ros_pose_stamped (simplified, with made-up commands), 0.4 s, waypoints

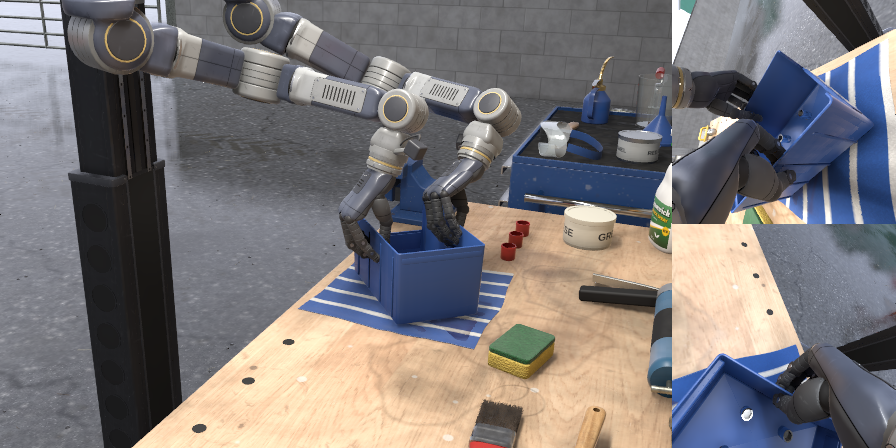R 468 -53 96, 27 12 -96, -73 -62 -28, 0, tips 15 39 124, 21 51 125, 4 53 125, -12 52 122, -28 49 109. L 561 60 96, 27 -23 -94, 76 64 6, 0, tips 16 -38 124, 22 -50 125, 6 -50 124, -11 -49 122, -27 -48 109. Camera 873 -1103 571, -39 85 -35, 91 42 0
right_pose: {position: {x: 0.4676, y: -0.0531, z: 0.0963}, orientation: {x: -0.896, y: 0.419, z: -0.100, w: 0.111}}
right_gripper: {position: 0.0000}
right_thumb: {thumb_x: 0.0151, thumb_y: 0.0392, thumb_z: 0.1238}
right_index: {index_x: 0.0211, index_y: 0.0515, index_z: 0.1250}
right_middle: {middle_x: 0.0041, middle_y: 0.0526, middle_z: 0.1248}
right_ring: {ring_x: -0.0123, ring_y: 0.0520, ring_z: 0.1220}
right_little: {little_x: -0.0278, little_y: 0.0491, little_z: 0.1092}
left_pose: {position: {x: 0.5609, y: 0.0600, z: 0.0964}, orientation: {x: 0.419, y: 0.890, z: -0.047, w: 0.171}}
left_gripper: {position: 0.0000}
left_thumb: {thumb_x: 0.0160, thumb_y: -0.0378, thumb_z: 0.1236}
left_index: {index_x: 0.0219, index_y: -0.0499, index_z: 0.1250}
left_middle: {middle_x: 0.0061, middle_y: -0.0497, middle_z: 0.1245}
left_ring: {ring_x: -0.0114, ring_y: -0.0486, ring_z: 0.1218}
left_little: {little_x: -0.0269, little_y: -0.0477, little_z: 0.1088}

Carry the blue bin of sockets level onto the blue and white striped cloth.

right_pose: {position: {x: 0.4677, y: -0.0525, z: 0.0926}, orientation: {x: -0.894, y: 0.422, z: -0.101, w: 0.116}}
right_thumb: {thumb_x: 0.0203, thumb_y: 0.0760, thumb_z: 0.1028}
right_index: {index_x: 0.0189, index_y: 0.0316, index_z: 0.1149}
right_middle: {middle_x: 0.0046, middle_y: 0.0435, middle_z: 0.1198}
right_ring: {ring_x: -0.0114, ring_y: 0.0444, ring_z: 0.1186}
right_little: {little_x: -0.0269, little_y: 0.0473, little_z: 0.1083}
left_pose: {position: {x: 0.5605, y: 0.0599, z: 0.0917}, orientation: {x: 0.416, y: 0.892, z: -0.046, w: 0.172}}
left_thumb: {thumb_x: 0.0198, thumb_y: -0.0731, thumb_z: 0.1045}
left_index: {index_x: 0.0188, index_y: -0.0317, index_z: 0.1159}
left_middle: {middle_x: 0.0053, middle_y: -0.0412, middle_z: 0.1200}
left_ring: {ring_x: -0.0108, ring_y: -0.0386, ring_z: 0.1159}
left_little: {little_x: -0.0267, little_y: -0.0476, little_z: 0.1088}
